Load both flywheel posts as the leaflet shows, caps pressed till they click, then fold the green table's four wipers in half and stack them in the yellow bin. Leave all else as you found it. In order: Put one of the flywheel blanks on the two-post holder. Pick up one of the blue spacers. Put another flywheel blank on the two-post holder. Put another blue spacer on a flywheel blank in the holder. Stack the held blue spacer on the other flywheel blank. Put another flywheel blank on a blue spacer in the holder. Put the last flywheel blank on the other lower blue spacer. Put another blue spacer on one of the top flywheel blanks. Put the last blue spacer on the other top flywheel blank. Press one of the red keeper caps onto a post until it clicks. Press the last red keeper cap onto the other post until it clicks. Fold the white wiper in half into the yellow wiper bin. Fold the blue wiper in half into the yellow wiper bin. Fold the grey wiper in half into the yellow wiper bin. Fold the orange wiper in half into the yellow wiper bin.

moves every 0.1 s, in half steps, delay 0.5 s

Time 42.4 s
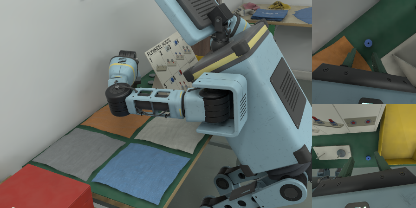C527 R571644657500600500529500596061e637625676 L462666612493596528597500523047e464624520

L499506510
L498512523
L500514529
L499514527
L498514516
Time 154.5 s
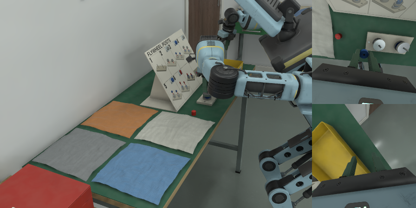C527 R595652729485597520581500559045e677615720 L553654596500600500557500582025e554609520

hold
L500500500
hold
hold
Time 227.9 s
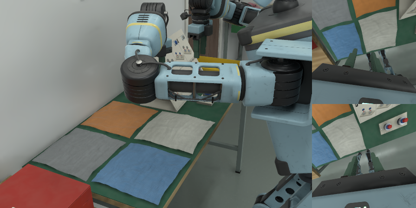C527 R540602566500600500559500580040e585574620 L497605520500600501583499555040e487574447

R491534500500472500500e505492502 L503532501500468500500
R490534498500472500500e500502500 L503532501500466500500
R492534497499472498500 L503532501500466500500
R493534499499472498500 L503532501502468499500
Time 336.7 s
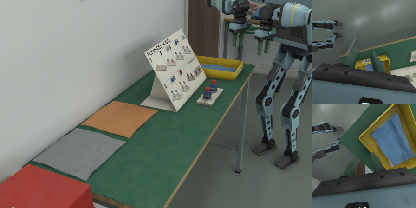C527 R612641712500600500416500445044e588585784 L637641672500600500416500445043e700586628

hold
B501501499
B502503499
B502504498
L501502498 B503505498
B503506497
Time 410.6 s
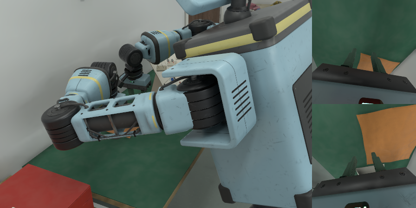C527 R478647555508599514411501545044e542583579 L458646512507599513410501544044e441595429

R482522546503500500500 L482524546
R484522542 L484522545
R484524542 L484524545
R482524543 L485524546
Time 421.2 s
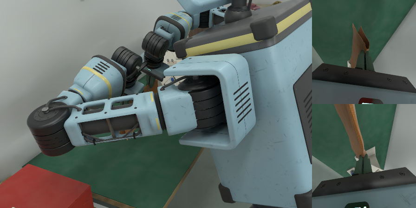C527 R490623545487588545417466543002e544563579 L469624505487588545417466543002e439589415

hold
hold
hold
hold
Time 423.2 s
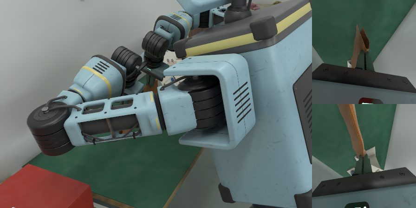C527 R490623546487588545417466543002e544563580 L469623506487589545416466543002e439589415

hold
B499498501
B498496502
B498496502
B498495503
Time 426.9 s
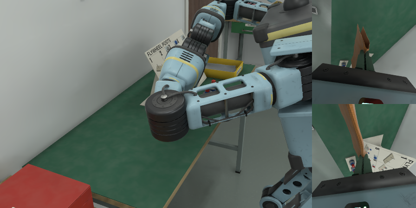C527 R525623564478588541409466525002e571563608 L513623520478588541409466525002e503589425

B485464519
B484464519
B484464519
B484463519
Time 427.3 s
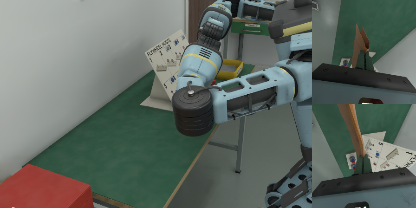C527 R534623570475588540408466519002e576563616 L525624526476588540408466519002e519589430

B484462520
B484462520
B483462520
B483461520
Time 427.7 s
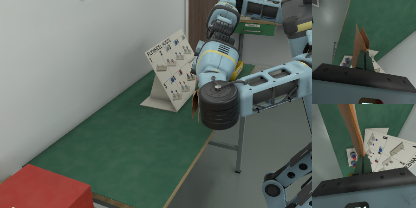C527 R543623577473588538407466514002e582563625 L536624532473588538407466514002e535589436

B483461520
B483460521
B483460521
B483460521
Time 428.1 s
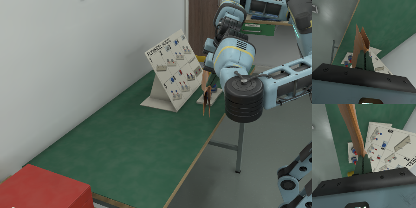C527 R550623583471588537407466509002e587563635 L546623538471588537406466509002e552589443

B482460521
B482459521
B482459521
B483459521
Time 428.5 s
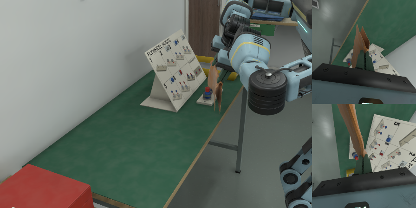C527 R560623593469588535406466502002e593563646 L559623548469588535406466502002e569589452

B483459522
B482459522
B482459521
B482459521
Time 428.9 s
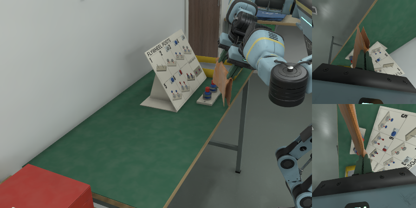C527 R568623602466588533406466496002e597563657 L570623557467588533406466496002e587589462

B482459522
B482459522
B483459521
B483459521
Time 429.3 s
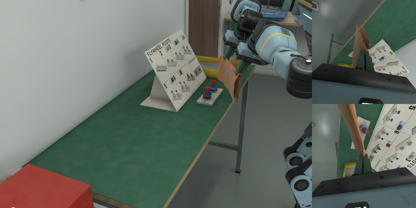C527 R575623612464588530407466490002e601563669 L580624567464588530407466490002e603589473

B482459521
B482459521
B482459521
B483460522
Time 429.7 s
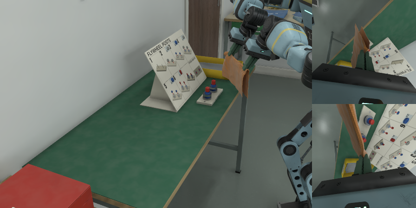C527 R582623622462588528408466484002e604563681 L590623578462588528407466483002e620589486

B483460521
B483460521
B483460521
B483461520
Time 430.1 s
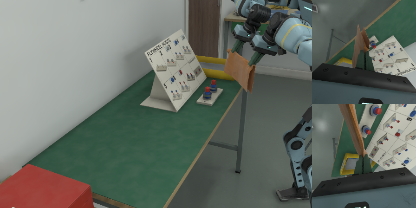C527 R588623633460588525409466478002e606563693 L599623589461588525409466477002e634589499

B483461520
B483462520
B484462520
B484463520
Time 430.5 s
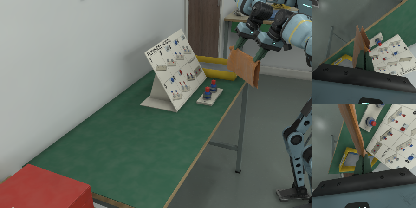C527 R593623643459588523410466472002e607563705 L606624599459588523410466472002e648589514

B484463519
B484464519
B484464519
B485465518
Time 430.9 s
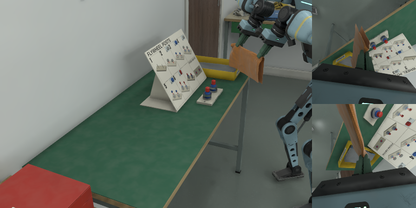C527 R598623655458588520412466466002e608563716 L614623613458588520412466466002e661589528

B485465518
B485466518
B485466518
B486467517
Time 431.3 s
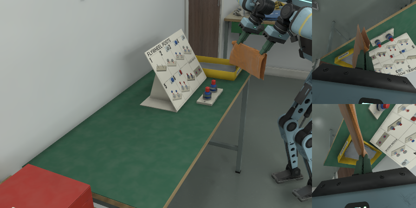C527 R601623664457588518414466462002e608563727 L620623623457588518414466461002e672589543

B486468517
B486469516
B487470516
B487470515
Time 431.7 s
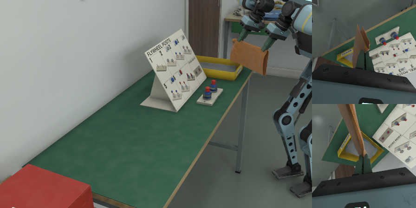C527 R604623676456588515417466456002e607563738 L625623636456588515417466456002e682589557

B487471515
B488472515
B488473515
B488473514
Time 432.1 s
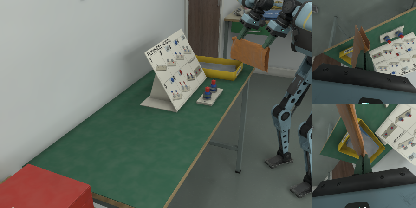C527 R606623685455588513419466452002e606563747 L629624646455588513419466452002e690589571

B489474513
B490476513
B490477512
B490477512
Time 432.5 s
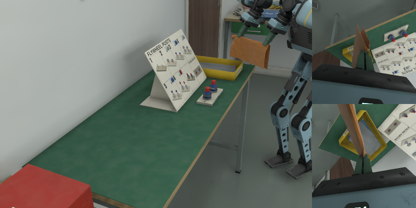C527 R608623694454588511422466448002e604563756 L633623656455588510422466448002e697589584

B490478511
B490479511
B491480510
B492481510
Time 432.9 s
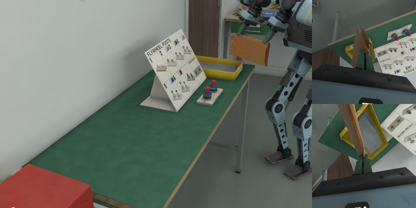C527 R609623700454588509424466445002e603563763 L635623664454588509424466445002e702589595

B492482510
B492483509
B493484508
B494485508
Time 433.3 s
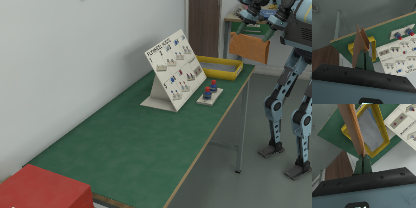C527 R609623708454588507426466443002e601563770 L637623672454588507426466442002e706589605

B494487507
B494488506
B495488506
B495489506
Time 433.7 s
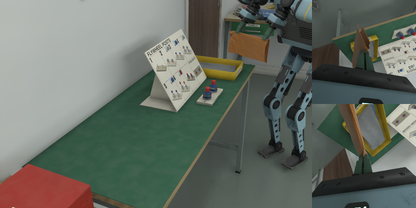C527 R609623713453588506427466440002e599563775 L638623678454588506427466440002e710589614

B496491505
B496492504
B497493504
B497494503
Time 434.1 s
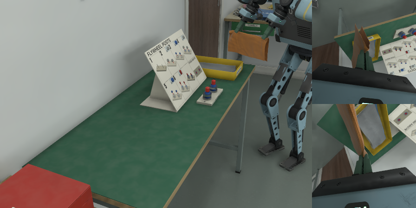C527 R610623717453588505429466439002e598563779 L639624683454588505429466439002e712589620

B498495503
B498496502
hold
B500499501
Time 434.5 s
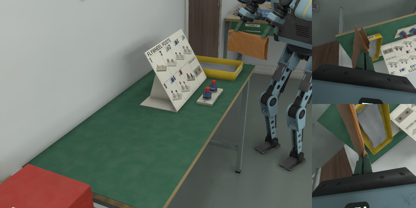C527 R610623720453588504430466438002e597563782 L640624686454588504430466438002e713589625

hold
hold
hold
hold
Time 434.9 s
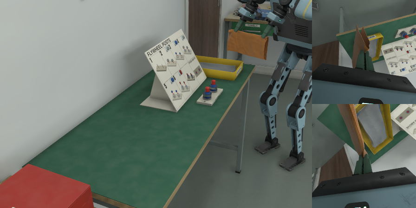C527 R610623721453588504430466437002e597563783 L640623688454589504430466437002e714589627

hold
hold
hold
hold
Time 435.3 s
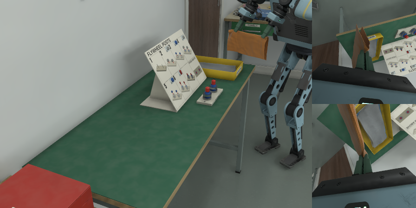C527 R609623721453588504430466437002e596563783 L640624687454589504430466437002e714589627

hold
hold
hold
hold
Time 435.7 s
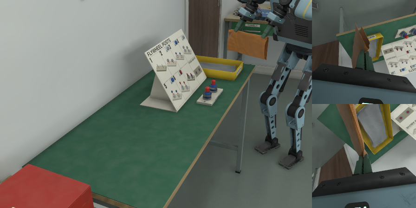C527 R610623721453588504430466437002e596563783 L640623687454588504430466437002e714589627

hold
hold
hold
hold
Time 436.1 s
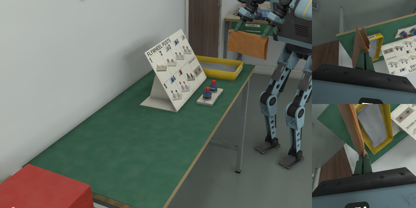C527 R610623721453588504430466437002e596563783 L640623687454588504430466437002e714589627

R486500497499498502500 L489500499499498502500
R470498493499496502500 L476498499499494502500
R454498490499492502500 L462498499496492503500
R442498486496490503500 L452496498495490504500
R436498485495488504500 L447496498495490504500
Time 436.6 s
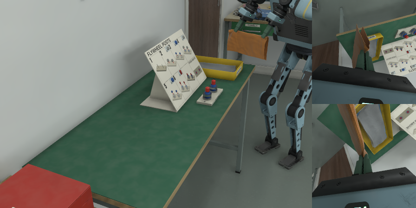C527 R610623721453588504430466437002e596563783 L640623687454588504430466437002e714589627

R436496485495488504500 L447496498496490503500
R438496486495490504500 L448496496495490504500
R438496484495490504500 L450496497495490504500
R438496484495488504500e496500516 L449496498495488504500
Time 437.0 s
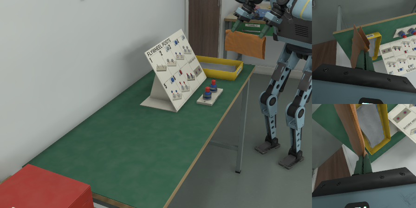C527 R604623720452588502433464435002e596563786 L635623687452588501433464435002e710589629

R436496485495488504500e497498514 L447496498497488505500
R436496485496490503500e497500514 L447498498495490504500
R438496484495490502500 L447498498495490504500
R438498484494490503500 L447496498495490504500
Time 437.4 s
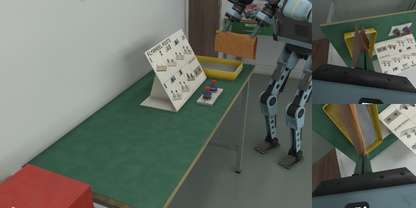C527 R589622717450586495439460431002e594564791 L623622687450587494439460431002e702589633

R438498484495490504500 L449496498495490504500
R446500483496490503500 L453498496495490504500
R452502480496490503500 L459502492495490504500
R460506477495492504500 L466508487496492503500
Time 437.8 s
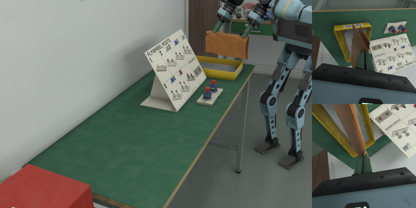C527 R575622713448585488446457428002e593564794 L612622686448585487446457428002e693588639

R470512475494494503500 L472512484496494503500
R475514474495494502500 L477514484496496503500
R474512476496494503500e503506481 L480514483495496502500
R479510480496496503500 L482510486496496503500
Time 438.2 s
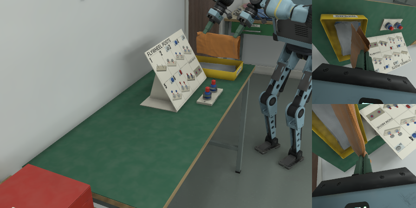C527 R563621710447583482452453426002e593566795 L601621686447583481452453426002e686587645

R485508485 L487508491499496502500
R492504494
R498502499500498500500 L498502499
R500500500
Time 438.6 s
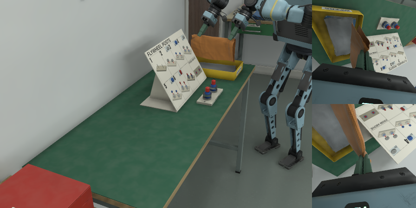C527 R554624704447581475458449425002e593570793 L593624682447581476458450425002e683588648

hold
hold
hold
hold
